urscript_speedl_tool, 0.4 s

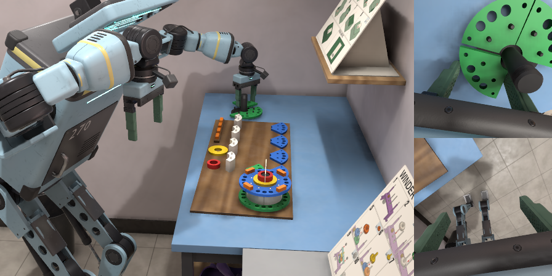R -147 527 1210, 0 100 0, -41 0 -91, 110. L 163 806 2109, -1 100 0, -78 -1 -63, 69. Base. Camera 841, 0 42 91, 100 0 0

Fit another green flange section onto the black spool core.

speedl(in_tool([0.000, 0.000, 0.000, 0.00, 0.00, 0.00]), a=5) # right
rq_move(0) # right
speedl(in_tool([0.000, 0.000, 0.024, 0.00, 0.00, 0.01]), a=5) # left
rq_move(107) # left
set_base([0.000, 0.000, 0.000])
